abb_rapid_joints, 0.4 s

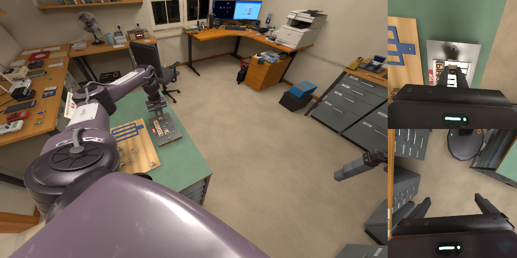R joints -17 139 44 121 -75 47 154, 387 -217 380, 0 0 -100, 0 100 0, 110. L joints 64 65 -67 52 -83 -8 -43, 481 569 76, 0 0 -100, 89 -46 0, 18. Torso joints 835. Base. Head 35 50. Camera 119 46 661, 52 37 -77, 57 -82 0
T_ROB_R: MoveAbsJ [-16.7,138.7,43.8,121.1,-75.1,47.3,154.1], vmax, fine, tool0;
T_ROB_R: g_MoveTo 110.0;
T_ROB_L: MoveAbsJ [64.3,64.8,-67.1,52.2,-82.5,-8.0,-42.7], vmax, fine, tool0;
T_ROB_L: g_MoveTo 18.0;
Set_torso [834.6];
Set_base [0.0,0.0,0.0];
Set_head [35.1,50.0];

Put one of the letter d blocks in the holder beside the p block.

T_ROB_L: MoveAbsJ [63.2,64.5,-67.2,52.0,-81.3,-7.8,-42.7], vmax, fine, tool0;
T_ROB_L: g_MoveTo 10.3;
Set_base [-0.1,0.0,0.0];
Set_head [35.0,50.0];
